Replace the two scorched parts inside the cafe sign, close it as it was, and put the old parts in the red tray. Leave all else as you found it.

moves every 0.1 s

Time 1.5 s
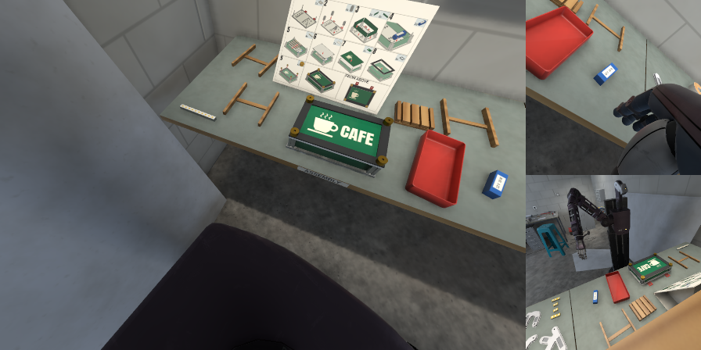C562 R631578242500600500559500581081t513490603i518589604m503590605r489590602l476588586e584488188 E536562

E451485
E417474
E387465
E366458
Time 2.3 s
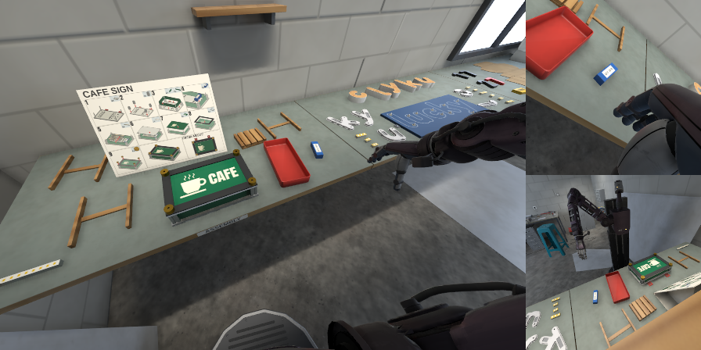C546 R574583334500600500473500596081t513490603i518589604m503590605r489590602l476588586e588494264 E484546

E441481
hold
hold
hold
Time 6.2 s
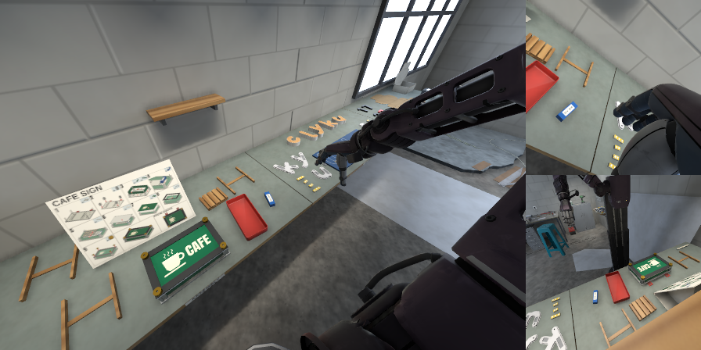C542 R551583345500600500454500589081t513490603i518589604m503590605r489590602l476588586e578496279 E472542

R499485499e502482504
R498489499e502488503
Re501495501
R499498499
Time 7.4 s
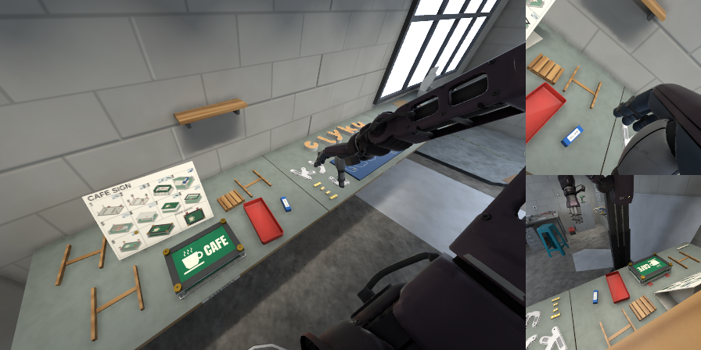C542 R550585345499600500454500589081t513490603i518589604m503590605r489590602l476588586e579495278 E472542

B530532564
B532535569
B533536571
R499499499 B532534568
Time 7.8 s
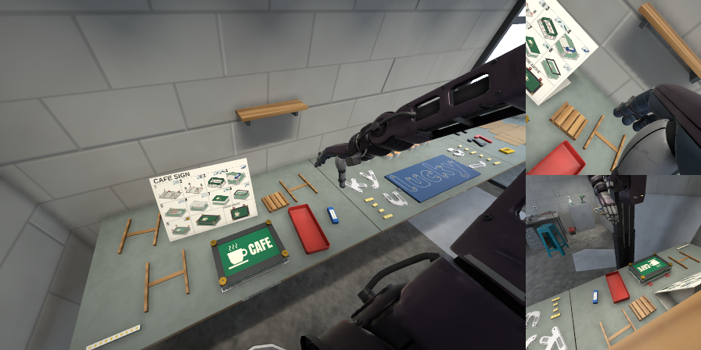C542 R551585345500600500454500589081t513490603i518589604m503590605r489590602l476588586e582495276 E472542

B530532564
B525527555
B520521543
B514514529
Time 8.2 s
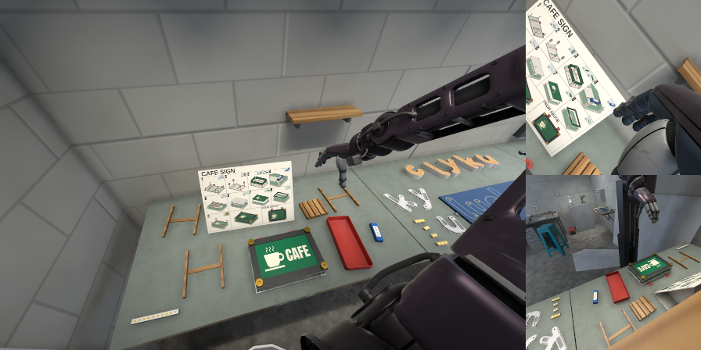C542 R552585345500600500454500589081t513490603i518589604m503590605r489590602l476588586e582495277 E472542

B507507514
hold
hold
hold
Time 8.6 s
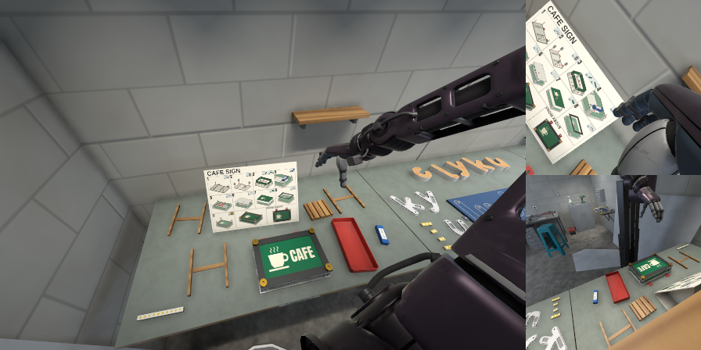C542 R551585345499600500454500589081t513490603i518589604m503590605r489590602l476588586e578495280 E472542

hold
hold
hold
Rr500497501
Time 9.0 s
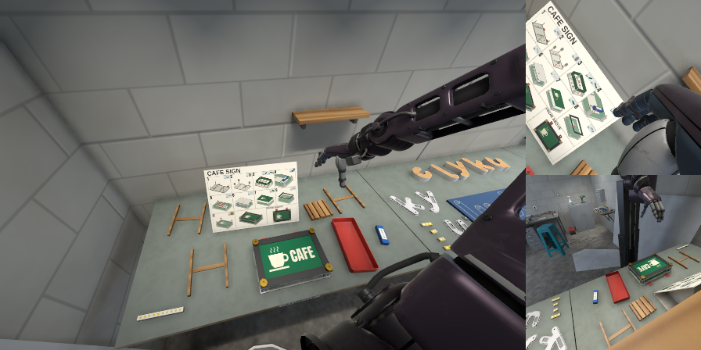C542 R551585345500600500454500589081t513490603i518589604m503590605r489590602l476588586e579495279 E472542

Ri501500500m501500500r500480500l501490505
Ri502500500r501451484l504464503
Rm502500500r502449462l506447484
Rr502466457l505457462
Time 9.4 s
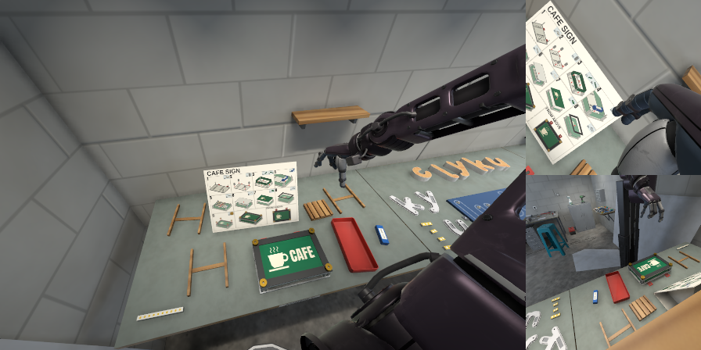C542 R551585345500600500454500589081t513490603i520589604m505590605r491537578l481542582e578495280 E472542

Rr501490469l502480462
Rl501497480
Rl500501493
R500503499499499500500t500508501i500490501m500492500r500500498
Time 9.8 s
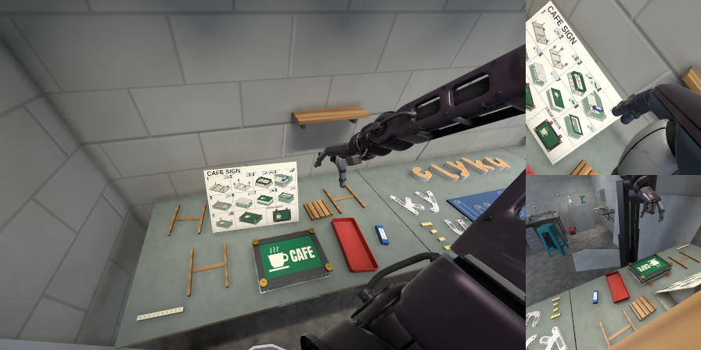C542 R551585345500600500454500589081t513490603i520589604m505589605r491534557l482533552e578495280 E472542

R500513496497495499500t500512501i500485501m500488500r500500498
R502527492494490498500t500514501i500487501m500488500l500500499
R503545487490483497500t500512500i500489500m500488500
R504558484487478496500t500512500i500490500m500488500
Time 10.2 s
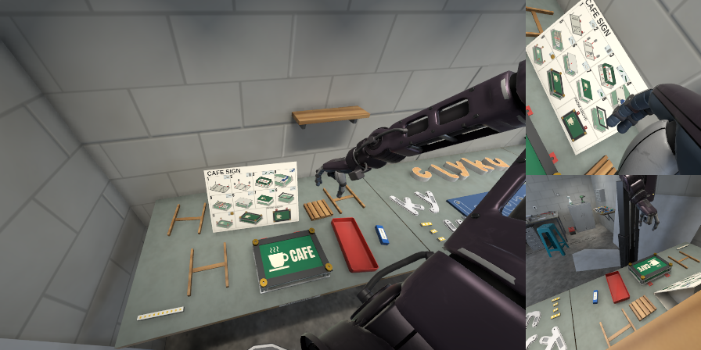C542 R552599341504599489438511578055t513505605i520572606m505574605r491534556l482533550e583503285 E472542

R505564482486476494500t500504500i500500499m500499500
R504561482487477493500t501521497i500492499m500491498r500500499l501500498
R502545485491482494500t500502500i500499500m500497500r501500500l501500500e502534524
R500528489494488496500t501523495i499486498m500486497r500500499l500500499
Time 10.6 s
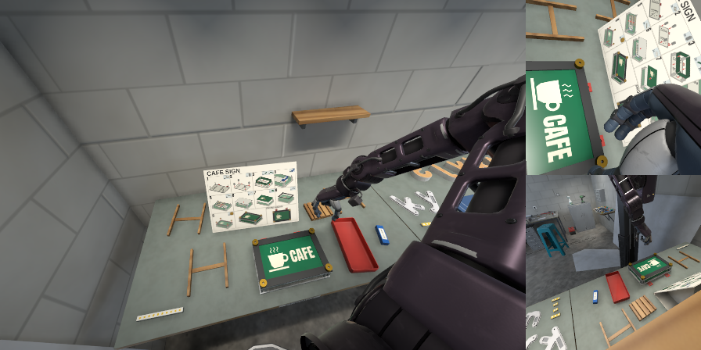C542 R555621334518595476420528553036t513518604i520566605m505566605r492534555l482533550e586519298 E472542

R500512494t499494501i500500501m500499501r500500501l500500501
hold
R499500500500500500500i501505501
R499499500
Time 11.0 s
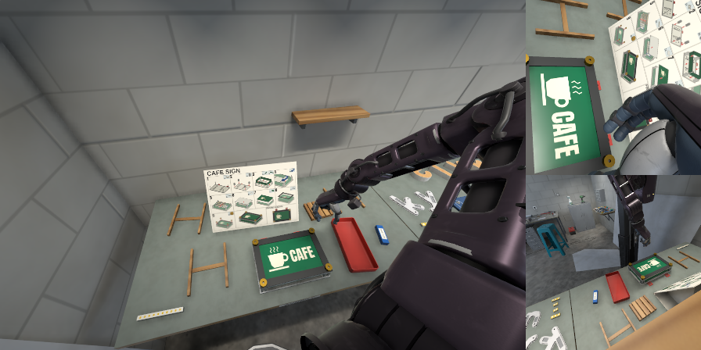C542 R555623333519595475419530551038t512515605i520565606m505565605r492533556l482533550e586522300 E472542

hold
R499502498501499500500
R501510495502497501500
R504521491503493503500
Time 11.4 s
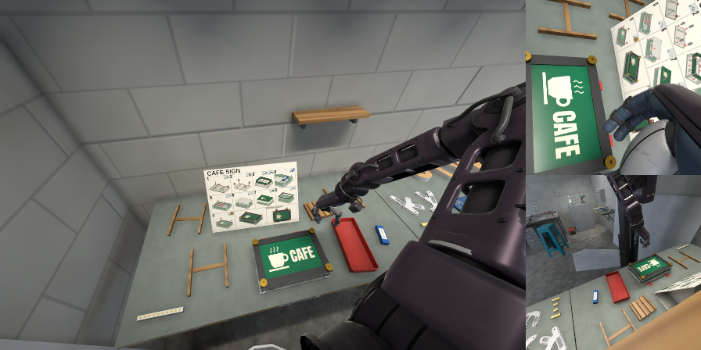C542 R556626332519595477417528548040t512513605i520565606m505566605r492533556l482533550e587523300 E472542

R507536486505488505500
R510546482507485506500
R511548480507485507500
R509546481506485507500
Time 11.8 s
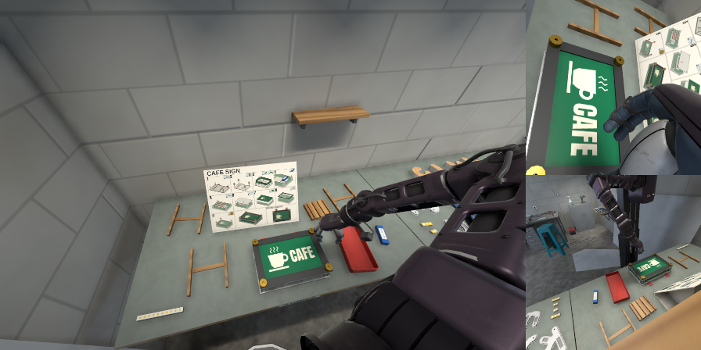C542 R559645325513599489406516532040t512513605i520565606m505566605r492533556l482533550e598542294 E472542

R507544482506485507500
R507541483505486507500
R507539485504487506500
R507535487504488505500
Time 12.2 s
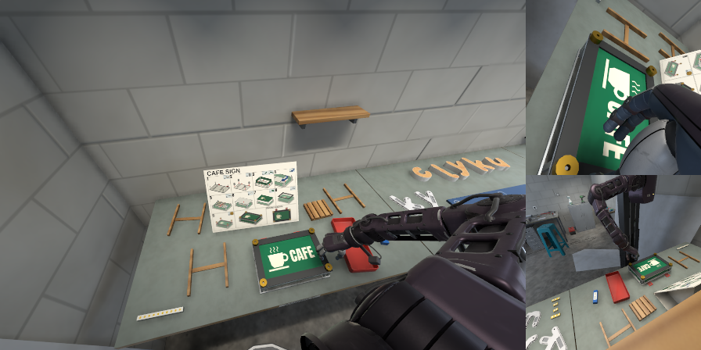C542 R563663319504600497401505513040t512513605i520565606m505566605r492533556l482533550e603562288 E472542

R506529489503490505500
R504520492502493504500
R501510495501496502500
hold
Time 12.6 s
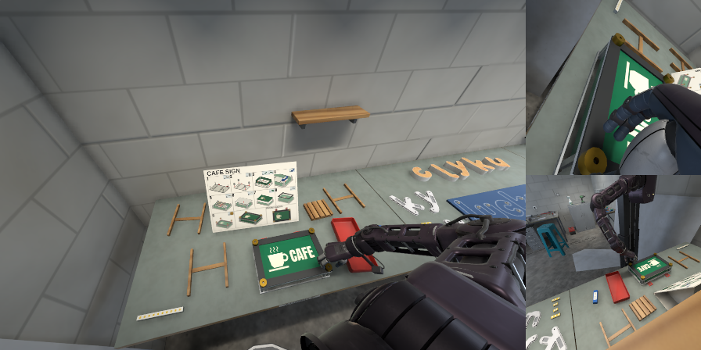C542 R564670316499600500400499504040t512513605i520565606m505566605r492533556l482533550e602572284 E472542

hold
hold
hold
R500505501t501502500i500499500m500499500
R500511501t501507499i500497499m500497499r500500499l500500499
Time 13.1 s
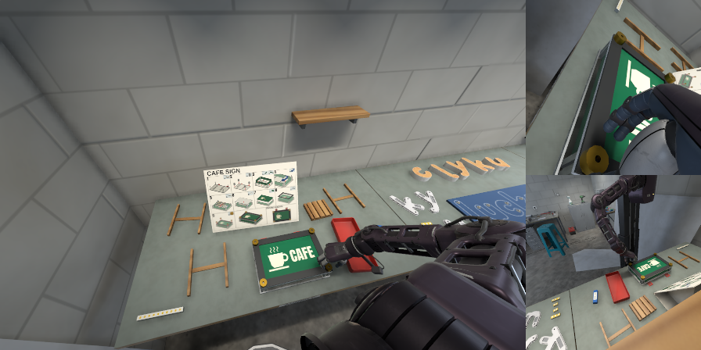C542 R564672316500600500400500504039t512514605i520565606m505565605r492533556l482533550e602573284 E472542

R499513501t500506500i500495500m500495500
R499512501t500505500i500495500m500495500
R499507500t500503500i500496500m500496500
Rt500504500i500495500m500495500r500500501
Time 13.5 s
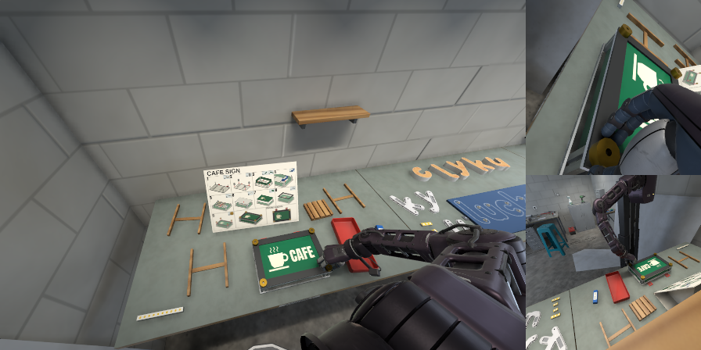C542 R564676317500600500400500504027t513520604i520559605m505560605r492533555l482533550e601578282 E472542

Rt500504500i500495500m500495500l500500501
R499500500t500504500i500495500m500495500
Rt500499500i500495500m500495500
Ri500495500m500500499
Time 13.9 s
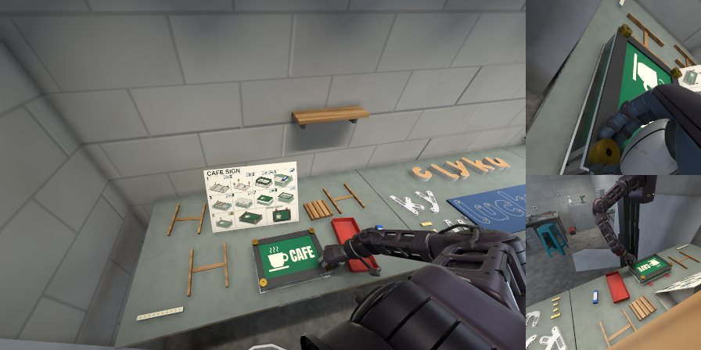C542 R564676317500600500400500504022t513521605i520554606m505555606r492533556l482533550e601579283 E472542

R499500499500496500500t500506499i499498499m500498499r500500499l501500499
R499500499500477500500t501513497i499497499m500496498r500500498l501500498
R499500500500456500500t501515496i499496498m500494498r500500497
R499499501500446499500t501512497l501500498
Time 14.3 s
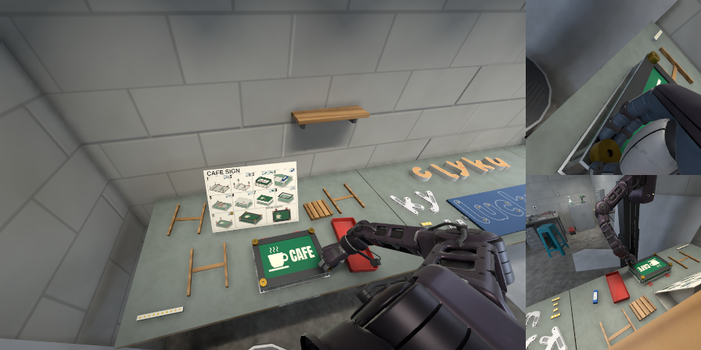C542 R564676317499600500407499463019t514523604i520554605m505555605r492533554l482533549e598582285 E472542

R498499500500443499500t499513496r500500497l501500498
R498499500500443500500t499514496i499494498m500494498
R498499500500443500500t499515496r500500498l500500498e476506525
R497499500500443500500r500500498l500500498e477497529
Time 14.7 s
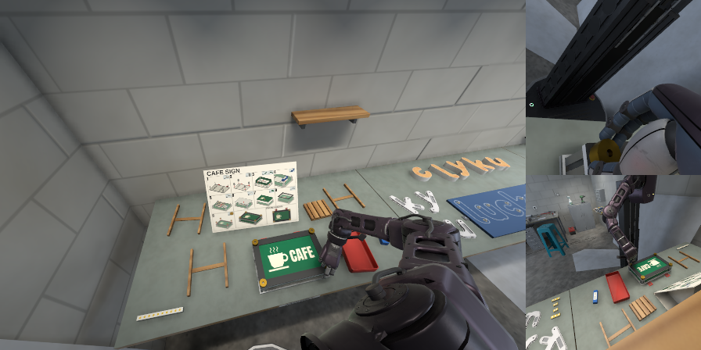C542 R564676317500600500455500411019t514523604i520553605m506555605r492533552l483533547e589588294 E472542

R497499500500443499500t498515496r500500498e479492528
R497499500500443499500r500500498l500500498e481490525
R498499499500443500500e482487523
R498499499500443500500e483484522
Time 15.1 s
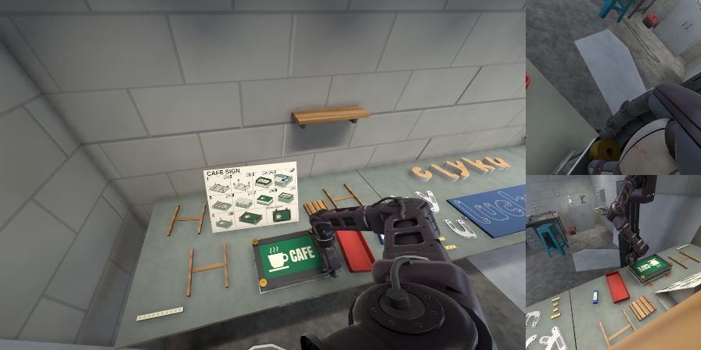C542 R565676317500600501544501410019t515523604i520554605m506555605r492533549l482533544e581583304 E472542

R498499499499443500500t497514496r500501499l500501499e485486518
R498499499499443500500
R498499498500443500500
R498499497500444500500
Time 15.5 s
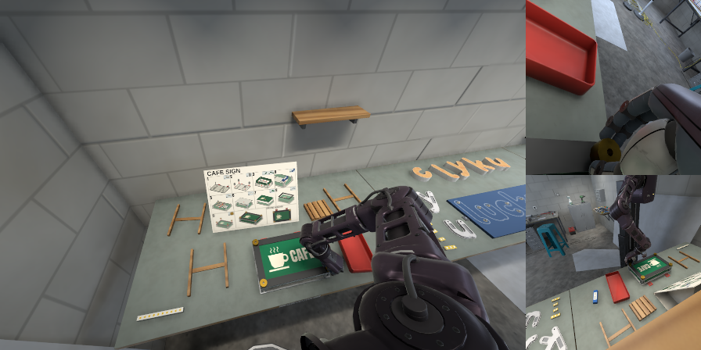C542 R565676317500600500596500471019t514524604i520554605m506556605r492534548l482534544e578579309 E472542

R499499498500443500500m499493498r500501499l500501499e504496499
R499499498500442500500
R499499497500445500500t498510497i499495499m500495498
R499499497499462500500t500504499i500499500m501498499l500499500
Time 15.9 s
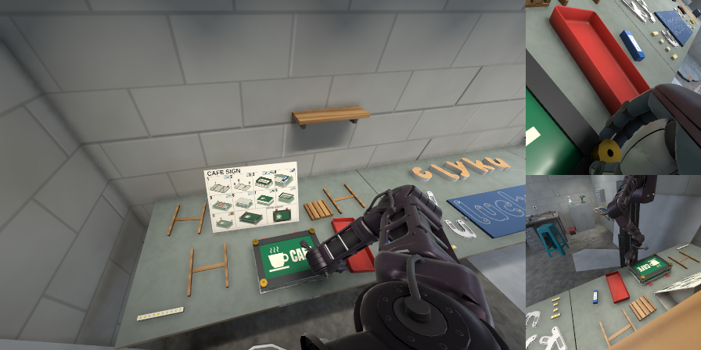C542 R565676317500600500588500548019t513523604i520554605m505556605r492535548l482535543e580578308 E472542

R500499497499482500500t500499500i500502500m501501500r500499501l500499501
R500499498500513500500t500497500i500503500m500503500
R500500498500540500500i500503500m500503500
R499500499500552500500e489503507
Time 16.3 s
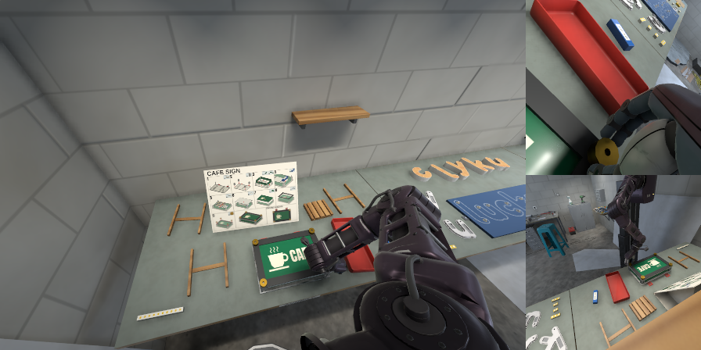C542 R565676317500600500595500530025t514520605i520557605m506558605r492534548l482534544e580578308 E472542

R498500499500554500500
R498499500500555500500e491499507
R499499499500555500500r500500502l500500501
R499499499500554500500r500500503l501499502
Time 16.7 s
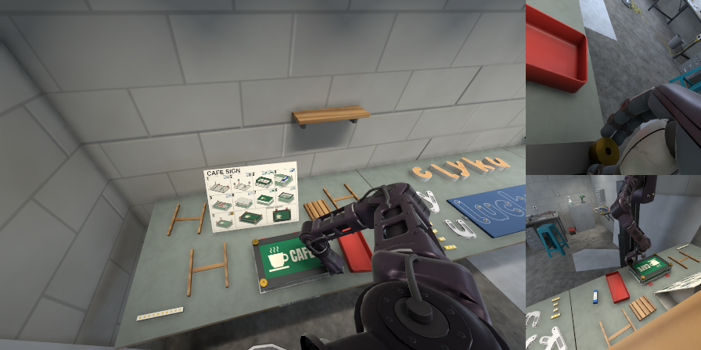C542 R565676317500600500583500444026t514520604i520558605m506559605r492534549l482534544e577578310 E472542

R499500498500555500500t499499500i500501500r500499503l501499504
R499500499500555500500r500500502
R499499499500554500500r500500502
R499499499500554501500r500500502l500500501
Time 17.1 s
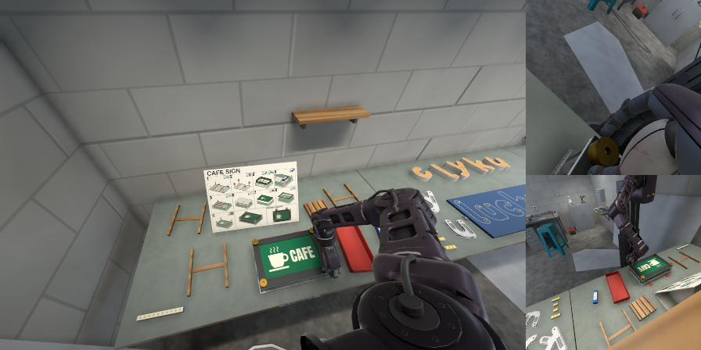C542 R564676317501600500517500402027t513519604i520559605m506559605r492533553l482533548e579580308 E472542

R500499499500554501500l500500502e513498491
R500500499500555501500r500500502
R499499499500554500500
R499499498500554500500l500500501
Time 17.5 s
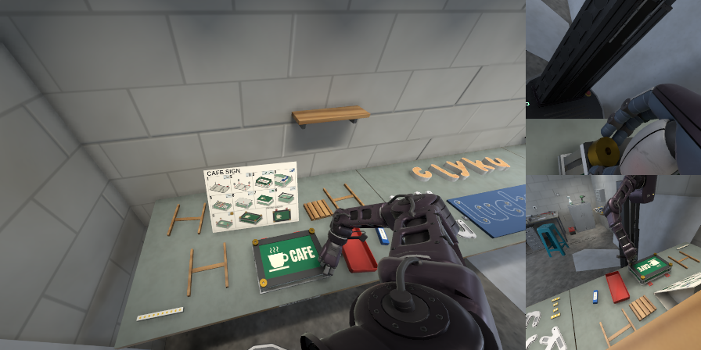C542 R564676317500600500441500419027t513519604i520559605m506559605r492533555l482533549e586578303 E472542

R499499498500554500500t500505500i500495500m499495500r499501501
R499499498501554500500
R499499499501551501500t500505500i500495500m500495500
R499499498500537501500t500501500i500499500m500499500
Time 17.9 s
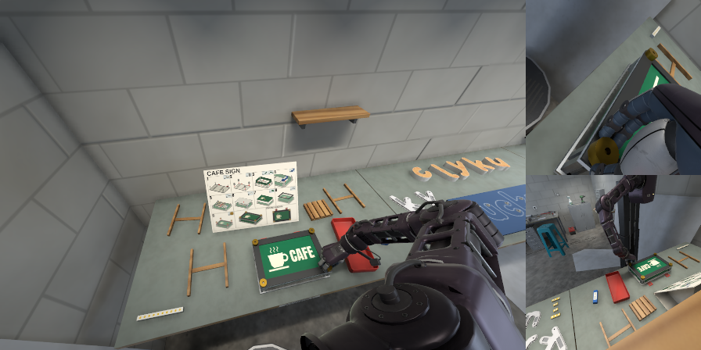C542 R564676317500600500402500482021t512522605i521555606m505556606r491534555l482533550e594574295 E472542

R499500498500517500500t501506499i499497499m500497499
R498500499500486500500t502512497i499494498m500494497r500500497l500500498
R498500500500459500500t502516495i499493497m500492496l501500498
R498500499500447500500i499493498
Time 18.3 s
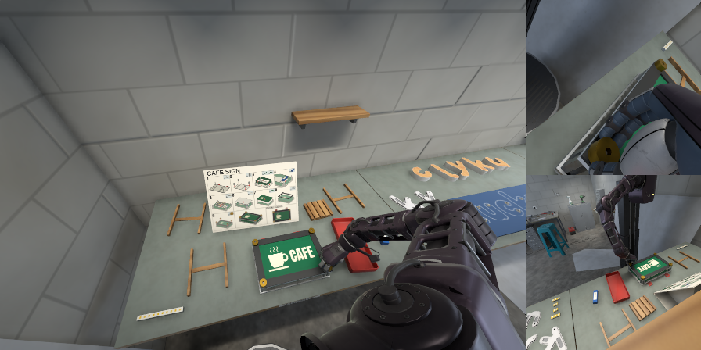C542 R564676317500600500411500455019t514523604i520554605m505554605r491534553l482533548e593575296 E472542

R498499499500445500500i499492498m500493497r500500498l501501498
R498499498500444500500m500493498r500500498
R499499498500443500500r500500498l500500498
R499499499500444499500i498493498r500500498l500500498
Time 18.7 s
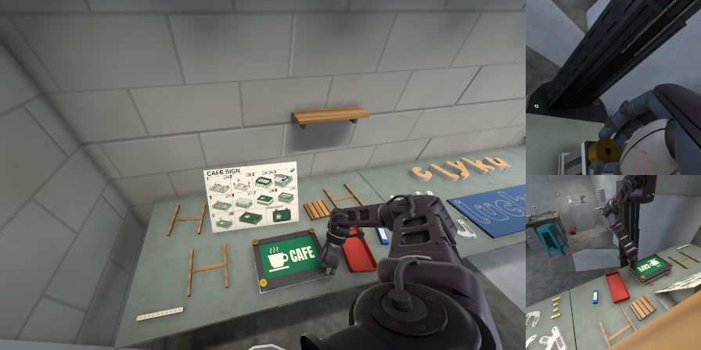C542 R564676317499600500471500404019t514523604i521554605m505554605r492534551l482533546e585579302 E472542

R499499499500444499500
R499499499500444499500r500500498l500500498e483500514
R499499499499444499500
R499499499500444500500e486494513
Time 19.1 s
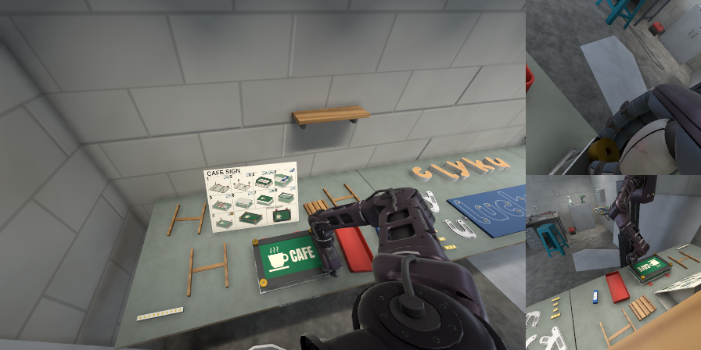C542 R565676317500600500549500413019t514523604i520554605m505554605r492534549l482533544e579579308 E472542

R499499499500445500500t499515496r500501498l500501499
R499499499500445500500
R499499499500445499500
R499499499500445500500
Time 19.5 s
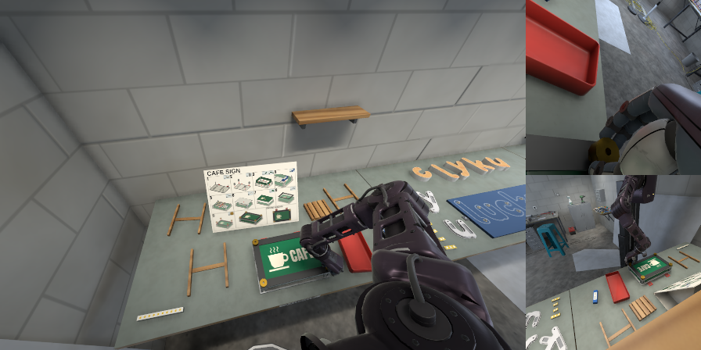C542 R565676317500600500597500475019t514523604i520554605m505554605r492535547l482534543e576577311 E472542

R499499499500445500500
R499499499500446500500
R499499499500449500500t499512497i499494499m500495498r500501500l500501499
R499499499500463500500t499504499i500498499m500498499l500501500
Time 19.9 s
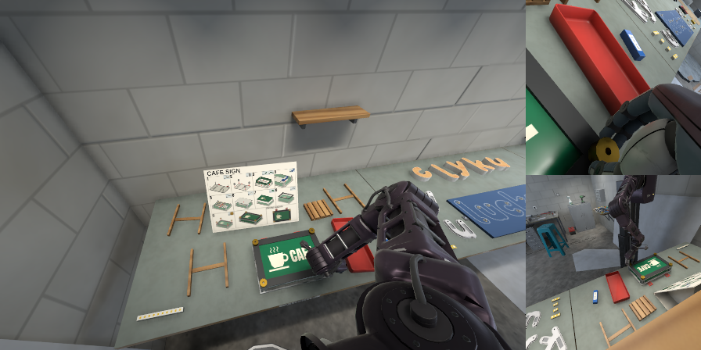C542 R564676317500600499591500542019t514523604i520555605m505555605r492535547l482535543e579576309 E472542

R499499499501479500500t500499500i500501500m500501500r500499500l500500501
R499499499501491500500t500497500i500503500m500503500r500499500l500499501
Rt500496500i500503500m500503500l500499500
Rt500497500
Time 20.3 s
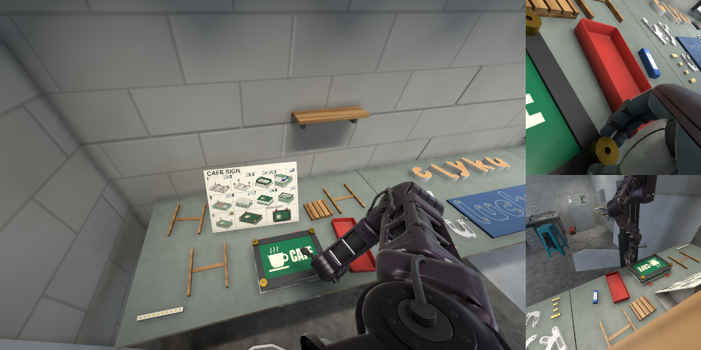C542 R564675317500600500581500559026t514520605i520558605m505558605r492534547l481534544e580576308 E472542

Rt500499500
R500500500500504500500m500501500r500500502l500500502
R500500500500523500500t499500500r500499505l501500503
R499500500500543500500l501499502
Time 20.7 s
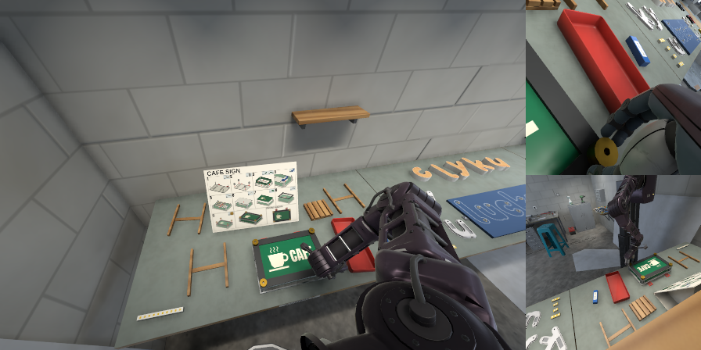C542 R565676317500600500588500548027t514519605i520559605m505559605r492534549l481534545e580576309 E472542

R498500500500553500500l501498503
R499500499500555500500r500500502e492502505
R499499499500554500500r500500502l500499502
R499499499499554500500
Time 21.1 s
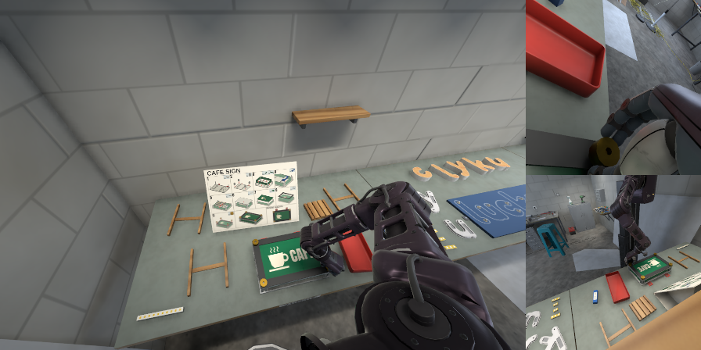C542 R565675317500600501592500462027t513519605i520559605m505559605r492533554l482532548e577578310 E472542

R500499498499554500500r500500502l500500501
R499499499500554500500
R499500499500554500500l501500501
R499500499500554500500r500501501
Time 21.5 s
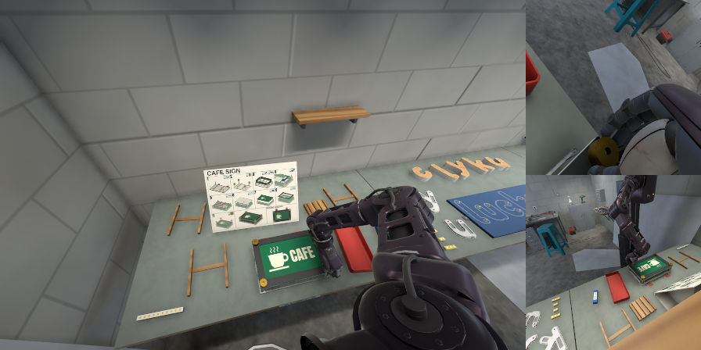C542 R564675317500600500537500407027t513519605i520559605m505559605r492533555l482532549e578579309 E472542

R499499499500554500500l500501501
R499499498500554501500
R499499498500554501500
R500499499500553501500
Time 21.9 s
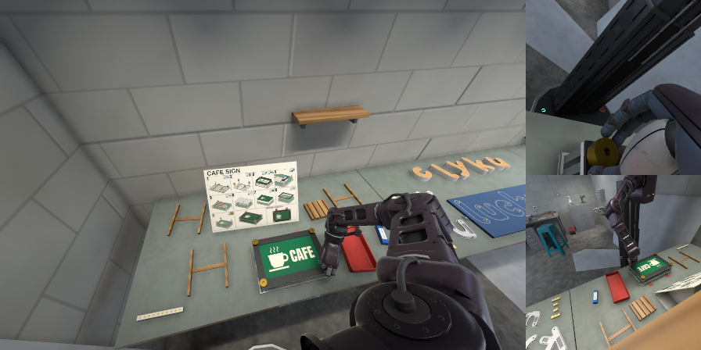C542 R564675317500600500459500409027t513519605i520559605m505559605r492534556l482533550e584579304 E472542

R500499499500554500500
R499499499500554500500t500505500i500495500m500494500
R498499498500554500500
R499500498501551500500t500505500i500495500m500494500
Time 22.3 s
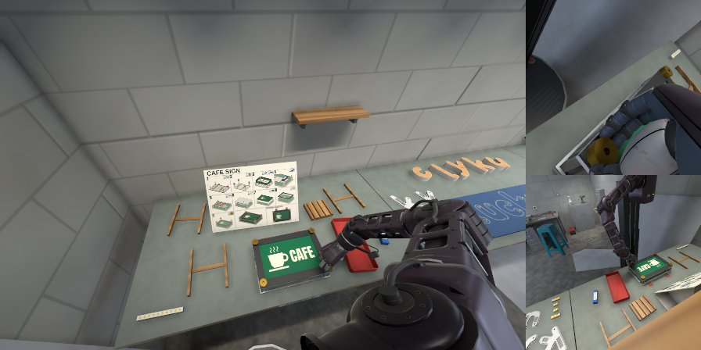C542 R564675317501600500406500465022t512521605i521555606m506555606r492534556l482533550e593576296 E472542

R499500498501537500500t500501500i499499500m500499500
R499499498500516500500t502507498i499497499m500497498r500500499
R499500498500486501500t503512497i499494498m499493497r500500497l500500498e494503506
R498500499500460501500t503516495i499492497m499491496l501500498
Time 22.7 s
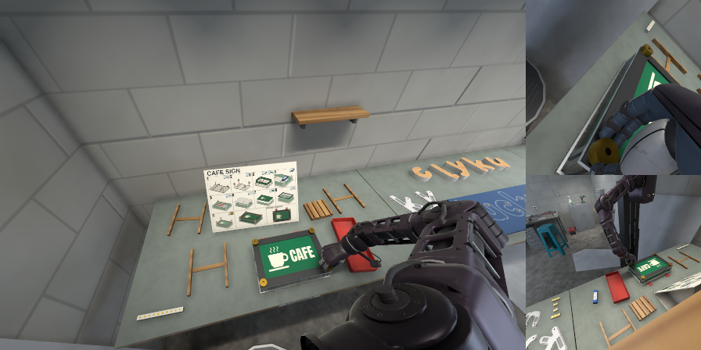C542 R564676317500600500404500472020t513522605i520555605m505555605r492534554l482533549e595574294 E472542

R498500499500447500500
R499499498500444499500t501516495i499492498r500500498l501501498
R499499498500444500500t499515496r500500498
R499499498500445500500r500500498l500500498
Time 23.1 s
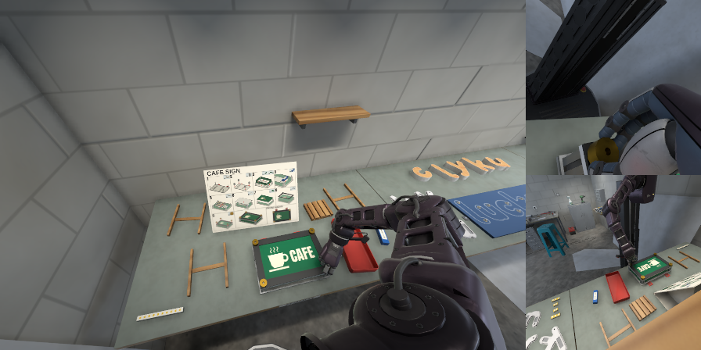C542 R564676317499600500454500411019t514523604i520554605m504554605r492534552l483534547e587578301 E472542

R499499499500445499500e479503517
R499499499500445499500r500500498l500500498
R499499499500444500500
R499499499500445500500
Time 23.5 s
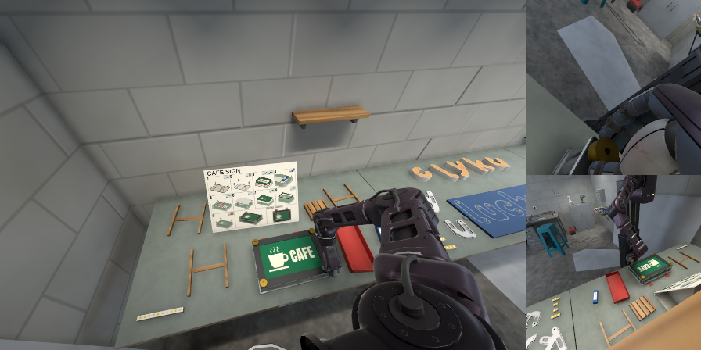C542 R565676317499600500532500405019t514523604i520554605m504554605r492534550l482534545e580579307 E472542

R499499499500445499500r500501498l500501498
R499499499500446499500
R499499499500446500500e495496505
R499499499500446500500t498515496r499501499l500501499
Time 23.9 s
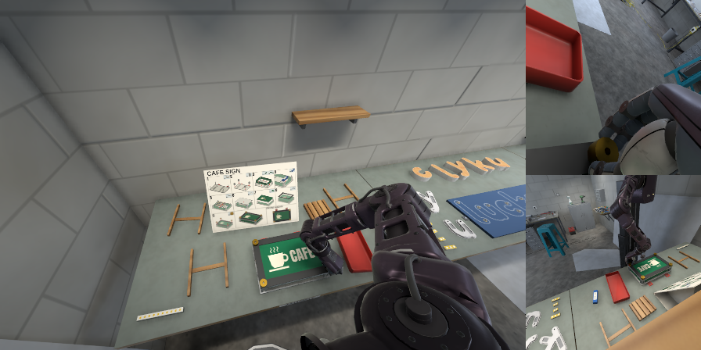C542 R565676317500600500586500449019t514523604i521554605m504554605r492535548l482535543e577578310 E472542

R499499499500446500500
R499499499500446500500
R500499499500445500500
R499499499501449500500t499511497i499494498m500495498
